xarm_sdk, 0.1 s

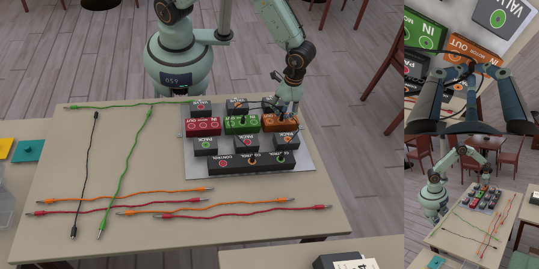R 337 427 89, 0 0 -100, -7 100 0, 16, tips 0 -16 147, 14 8 147, -14 8 146. Base. Camera 1131 138 884, -65 -1 -76, -3 100 1
arm.set_servo_cartesian([337.5, 426.6, 89.1, -179.9, -0.1, -176.0])
arm.set_gripper_position(98)
arm.move_thumb(0.0, -16.4, 147.0)
arm.move_index(14.1, 8.1, 146.8)
arm.move_middle(-13.8, 7.8, 146.4)
base.move(0.0, 0.0, 0.0)

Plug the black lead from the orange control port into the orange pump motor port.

arm.set_servo_cartesian([339.5, 426.6, 89.1, -179.9, -0.1, -176.0])
arm.set_gripper_position(34)
arm.move_thumb(0.0, -10.4, 147.0)
arm.move_index(9.1, 5.1, 146.8)
arm.move_middle(-9.8, 5.8, 147.4)
base.move(0.0, 0.1, 0.0)
